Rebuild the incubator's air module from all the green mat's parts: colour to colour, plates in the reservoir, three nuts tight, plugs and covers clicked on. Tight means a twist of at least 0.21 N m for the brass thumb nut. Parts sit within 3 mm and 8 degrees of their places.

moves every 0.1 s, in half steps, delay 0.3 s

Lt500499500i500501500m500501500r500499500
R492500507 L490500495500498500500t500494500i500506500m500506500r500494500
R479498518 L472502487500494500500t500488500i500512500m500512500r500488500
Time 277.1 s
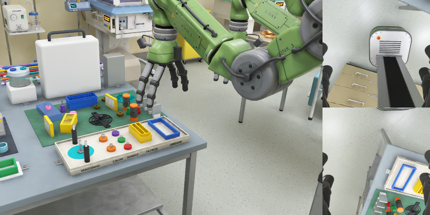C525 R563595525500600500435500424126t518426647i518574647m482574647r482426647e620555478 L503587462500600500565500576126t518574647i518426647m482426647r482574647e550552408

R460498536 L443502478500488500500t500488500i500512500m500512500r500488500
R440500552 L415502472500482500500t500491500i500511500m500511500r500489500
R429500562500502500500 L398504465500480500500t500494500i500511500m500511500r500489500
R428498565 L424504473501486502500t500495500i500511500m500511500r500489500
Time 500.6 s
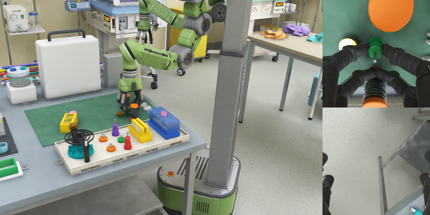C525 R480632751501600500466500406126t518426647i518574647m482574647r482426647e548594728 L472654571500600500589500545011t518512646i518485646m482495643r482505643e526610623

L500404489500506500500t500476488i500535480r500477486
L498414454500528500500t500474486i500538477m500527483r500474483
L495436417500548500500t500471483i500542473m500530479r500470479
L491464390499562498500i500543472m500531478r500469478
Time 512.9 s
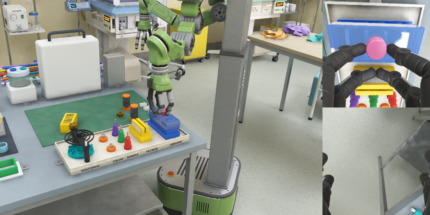C525 R480632751501600500466500406126t518426647i518574647m482574647r482426647e548594728 L503636532503600498551497414026t519521646i518479647m482492642r482508642e524591605

L502490499t500499500m500492502r500508502
L502482499t500499500m500490503r500510503
L503480501503500503500t499500500m500490504r500511504
L503482503504500505500t500501500m500493503
L503486501m500495502r500504502
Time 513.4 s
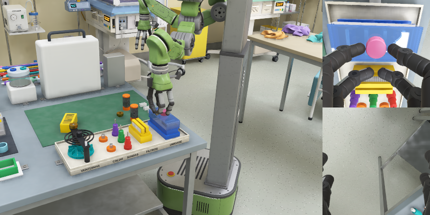C525 R480632751501600500466500406126t518426647i518574647m482574647r482426647e548594728 L503635532503600498551496414029t519522646i518477647m482488643r482512643e524590605

L503496501501500502500r500502501
Lr500502500
Lm500499500
Lt500498500i500503500m500503500r500497500
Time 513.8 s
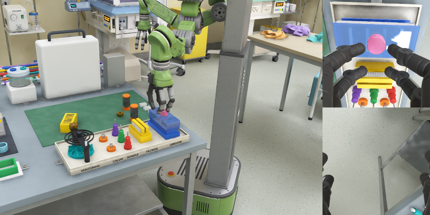C525 R480632751501600500466500406126t518426647i518574647m482574647r482426647e548594728 L503632532501600499551499414029t518523646i518477647m482479647r482521646e525588604

Lt500495500i500505500m500505500r500495500
Li500505500m500505500
Lt500496500i500505500m500505500r500495500
Lt500496500i500505500m500505500r500495500
Lt500496500i500505500m500505500r500495500
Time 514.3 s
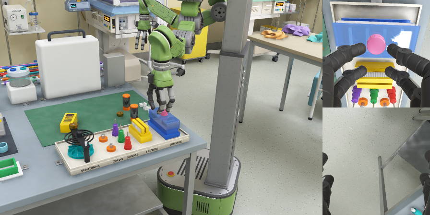C525 R480632751501600500466500406126t518426647i518574647m482574647r482426647e548594728 L503632532501600500551499414025t519521646i518479647m482480647r482520647e525588604

Lt500496500i500505500m500506500r500495500
Lt500496500i500505500m500506500r500495500
Lt500496500i500505500m500506500r500495500
Lt500496500i500505500m500506500r500495500
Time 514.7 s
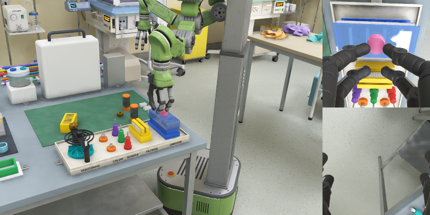C525 R480632751501600500466500406126t518426647i518574647m482574647r482426647e548594728 L503632532501600500551499414014t519515646i518485647m482486647r482514647e525588604

Lt500496500i500505500m500505500r500495500
Lt500496500i500506500r500495500
Lt500496501i500504500
L501504502501502502500t500496499i500506497m500508497r500493497
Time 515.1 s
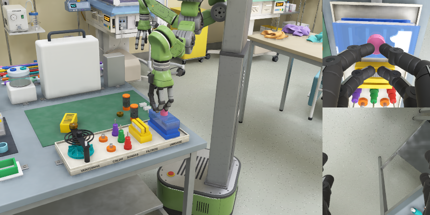C525 R480632751501600500466500406126t518426647i518574647m482574647r482426647e548594728 L503632532501600500551499414004t519510646i518490647m482492647r482509647e525588604

L501510502t500482490i500526484m500528483r500473484
L501512502t500487493i500520489m500520489r500480489
L501514504t500474484i500537474m500537473r500462473
L501518504t500463470i500549452m500550450r500449450
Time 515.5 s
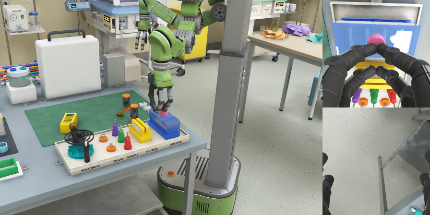C525 R480632751501600500466500406126t518426647i518574647m482574647r482426647e548594728 L503632532500600500550500414000t519507647i518494647m482493648r482506647e525589604

L501524504t500461467i500551447m500551445r500448445
L502528506t500462468i500551448r500449447
L502530506
L502530506i500551449m500551446
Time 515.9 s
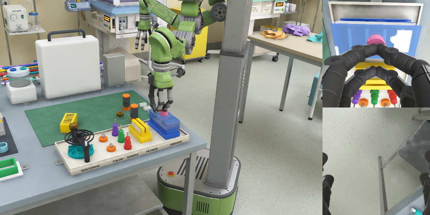C525 R480632752501600500466500406126t518426647i518574647m482574647r482426647e548594728 L503633532500600499550499413000t519505645i518496645m482495647r482504646e525589604

hold
hold
L501514504503500501500t500467474i500547457m500548454r500453455
L501498502501500502500t500487490i500525482m500526480r500475481
